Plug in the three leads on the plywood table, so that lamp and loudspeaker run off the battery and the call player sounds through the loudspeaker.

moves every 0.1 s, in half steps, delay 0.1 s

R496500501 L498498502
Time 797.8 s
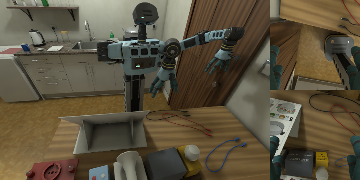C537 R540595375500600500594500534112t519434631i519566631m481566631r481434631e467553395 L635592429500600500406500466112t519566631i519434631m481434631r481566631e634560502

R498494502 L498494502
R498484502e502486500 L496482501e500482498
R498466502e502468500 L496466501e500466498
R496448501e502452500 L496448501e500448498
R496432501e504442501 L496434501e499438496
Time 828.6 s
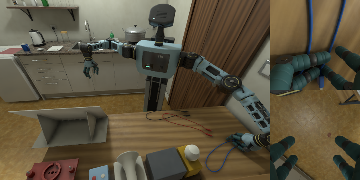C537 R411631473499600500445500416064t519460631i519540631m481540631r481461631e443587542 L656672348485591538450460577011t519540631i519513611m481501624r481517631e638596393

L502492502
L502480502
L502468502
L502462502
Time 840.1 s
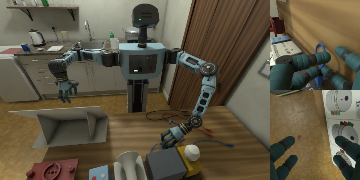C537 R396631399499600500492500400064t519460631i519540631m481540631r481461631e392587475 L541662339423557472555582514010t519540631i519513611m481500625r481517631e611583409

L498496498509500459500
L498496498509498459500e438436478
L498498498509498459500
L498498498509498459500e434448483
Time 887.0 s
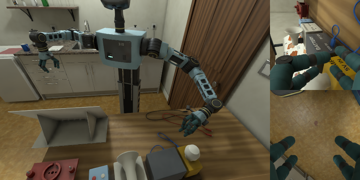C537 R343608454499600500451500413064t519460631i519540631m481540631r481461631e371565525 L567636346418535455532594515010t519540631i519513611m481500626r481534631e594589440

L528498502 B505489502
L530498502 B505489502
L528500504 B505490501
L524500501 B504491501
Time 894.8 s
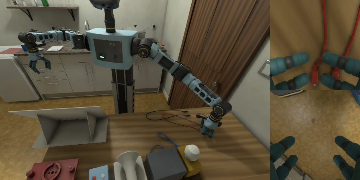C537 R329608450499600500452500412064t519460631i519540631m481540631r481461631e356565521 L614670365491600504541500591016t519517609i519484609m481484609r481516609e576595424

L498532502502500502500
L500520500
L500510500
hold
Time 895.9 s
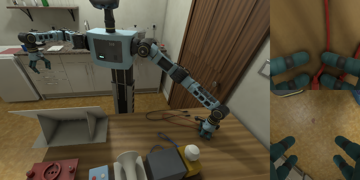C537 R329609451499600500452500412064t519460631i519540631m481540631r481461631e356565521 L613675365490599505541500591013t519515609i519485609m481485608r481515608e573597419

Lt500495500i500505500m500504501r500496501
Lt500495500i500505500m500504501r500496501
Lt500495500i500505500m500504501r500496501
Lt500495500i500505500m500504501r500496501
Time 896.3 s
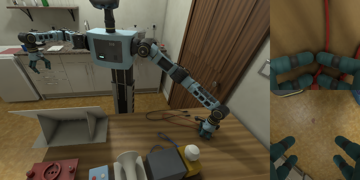C537 R329609451499600500452500412064t519460631i519540631m481540631r481461631e356565521 L613675365490599505541500591001t519508609i519491609m481490608r481510608e573597419

Lt500495500i500505500m500499501r500496501
Lt500495500i500505500r500500501
Lt500494499i500506499m500498500r500501500
Li500507498
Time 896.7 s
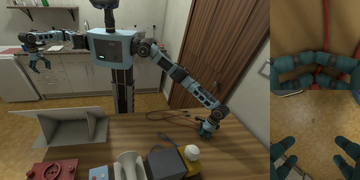C537 R329609451499600500452499412064t519460631i519540631m481540631r481461631e356565521 L613675366490599504541500591000t519505611i519493611m481490609r481509609e573597419

Lt500497497i500505496m500503499r500497499
Lt500496495i500507494m500505498r500494498
Lt500494494i500509492m500507497r500492497
hold
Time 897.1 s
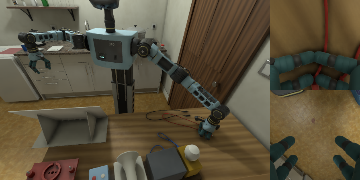C537 R329609451499600500452500412064t519460631i519540631m481540631r481461631e356565521 L613675365490599505541500591000t519505610i519493611m481490608r481508608e573597419

Lt500495496i500508494m500505498r500495498
L500500502t500496497i500506495m500504498r500496498
L500496502
L500486502
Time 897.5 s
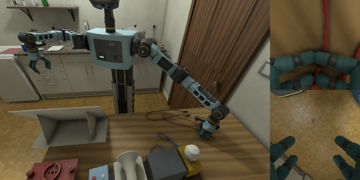C537 R329609451499600500452500412064t519460631i519540631m481540631r481461631e356565521 L613675365490599505541500591000t519504610i519493611m481491608r481507608e573597419

L500472502m500504498
L500462502
L500462502
L498470502
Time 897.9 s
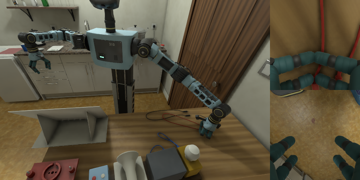C537 R329608450499600500452500412064t519460631i519540631m481540631r481461631e356565521 L613672365490599505541500591000t519504610i519493611m481491609r481508609e574596421

hold
hold
hold
hold
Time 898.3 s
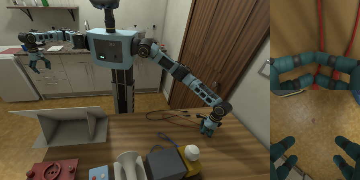C537 R329608450499600500452500412064t519460631i519540631m481540631r481461631e356565521 L613669366490599505541500591000t519504610i519493611m481491609r481508609e575595423

L496492501498502500500
L490484501498504500500
L474472497498508500500
L457460492500514500500
L431448487500522500500
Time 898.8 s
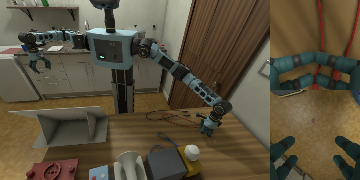C537 R329608450499600500452500412064t519460631i519540631m481540631r481461631e356565521 L612667365490599504543500591000t519504610i519493611m481491609r481508609e576595425

L410438482500530500500
L390438479500538500500
L378442478498542500500
L368454477498542500500
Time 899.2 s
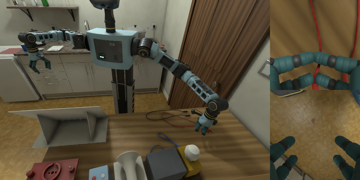C537 R329608450499600500452500412064t519460631i519540631m481540631r481461631e356565521 L600659363492600505554500584000t519504610i519493611m481491609r481508609e577594430

L362466474498542500500
L359480471500544500500e500494484
L357488471500544502500
L355496471500544502500
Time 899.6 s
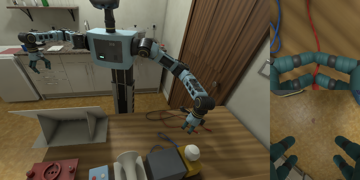C537 R329608450499600500452500412064t519460631i519540631m481540631r481461631e356565521 L580653358495600506572500569000t519504610i519493611m481491609r481508609e577594431

L355498471498544502500
L355502471498544502500
L357508471498544502500
L359518471498544502500
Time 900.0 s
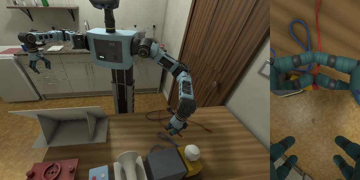C537 R329608450499600500452500412064t519460631i519540631m481540631r481461631e356565521 L558652354497600507586499551000t519504610i519493611m481491609r481508609e576594424

L361526472496542501500
L367536470496542501500
L377542468496540501500
L398544464498534502500
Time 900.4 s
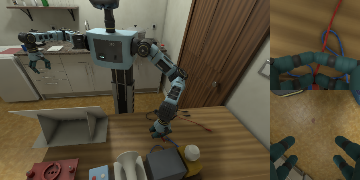C537 R329608450499600500452500412064t519460631i519540631m481540631r481461631e356565521 L537656349498600507595500530000t519504610i519493611m481491609r481508609e570599415

L422544462498528502500
L451538461498518502500
L475530462
L492522469
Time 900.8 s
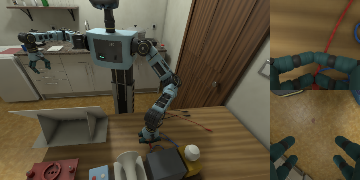C537 R329609450499600500452500412064t519460631i519540631m481540631r481461631e356565521 L523663344499600507599500515000t519504610i519493611m481491609r481508609e560605407

L501514478
L502508486498502500500
hold
hold
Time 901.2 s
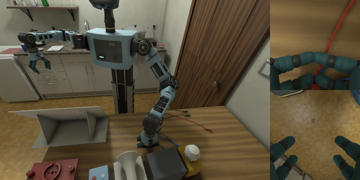C537 R329609450499600500452500412064t519460631i519540631m481540631r481461631e356565521 L522666339498600506599501513000t519504610i519493611m481491609r481508609e556606404

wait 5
L504498503
hold
hold
hold
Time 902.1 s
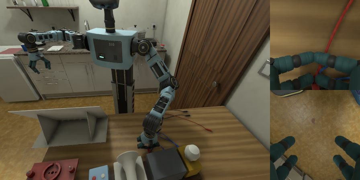C537 R329609450499600500452500412064t519460631i519540631m481540631r481461631e356565521 L522666339499600506599500512000t519504610i519493611m481491609r481508609e556606404

hold
L503500496
L506500489
L506500483
L507500479
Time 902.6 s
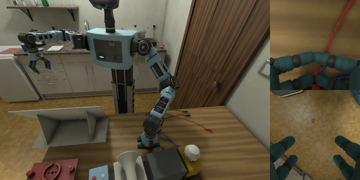C537 R329609450499600500452500412064t519460631i519540631m481540631r481461631e356565521 L523666338499600506599500512000t519504610i519493611m481491609r481508609e556606404

L507500481
L506500487
L505500493
hold
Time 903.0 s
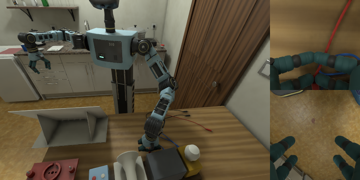C537 R329609450499600500452500412064t519460631i519540631m481540631r481461631e356565521 L523666335499600506599500512000t519504610i519493611m481491609r481508609e554606402

hold
hold
Lr500497498
hold
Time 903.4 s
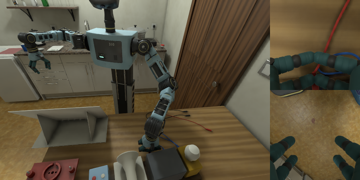C537 R329609450499600500452500412064t519460631i519540631m481540631r481461631e356565521 L523666335499600506599500512000t519504610i519493611m481492608r481506608e554606402

L500498500
L500498498i500506496m500502499r500498499
L503498496t500498498i500504497m500501500r500499500
L503498494
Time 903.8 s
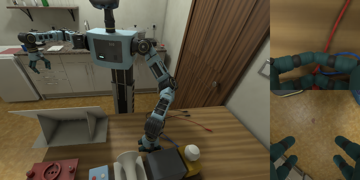C537 R329609450499600500452500412064t519460631i519540631m481540631r481461631e356565521 L523666335499600506599500512000t519504610i519493611m481493608r481506608e554606402

L503498494t500500498r500499499
L503498494i500503497
hold
hold
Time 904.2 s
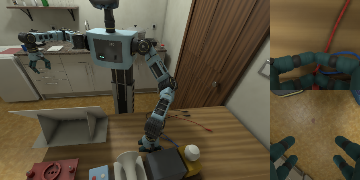C537 R329609451499600500452500412064t519460631i519540631m481540631r481461631e356565521 L524666334499600506599500512000t519506609i519493610m481492608r481507609e553606401

L501496494
L501496492t500499499
L501494490i500502498
L502494488
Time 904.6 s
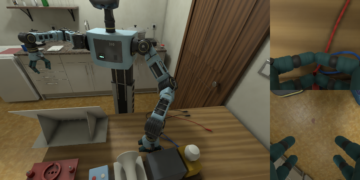C537 R329609451499600500452499412064t519460631i519540631m481540631r481461631e356565521 L524666334499600506599500512000t519506609i519494610m481492608r481507609e553606401

hold
Lt500499499
L501498490
hold
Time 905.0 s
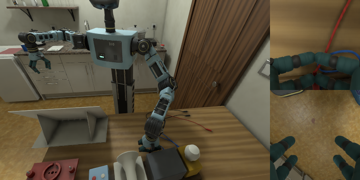C537 R329609451499600500452499412064t519460631i519540631m481540631r481461631e356565521 L523665334499600506599500512000t519506609i519493609m481493608r481507609e553606401

hold
L502500488t500500499
L502500486
L502502484i500501498
